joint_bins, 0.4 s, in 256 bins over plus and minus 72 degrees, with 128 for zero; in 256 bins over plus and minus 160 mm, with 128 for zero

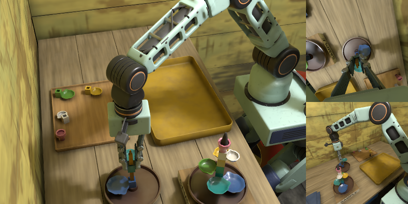R joints -17 33 14 77 -8 71 -52, 537 247 928, 1 1 -100, 99 -11 1, 19. Torso joints 228. Base. Camera 640 933 1746, -17 -73 -66, -97 23 0

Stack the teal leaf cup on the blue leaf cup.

128 131 128 133 127 120 129 1 128 128 128 128
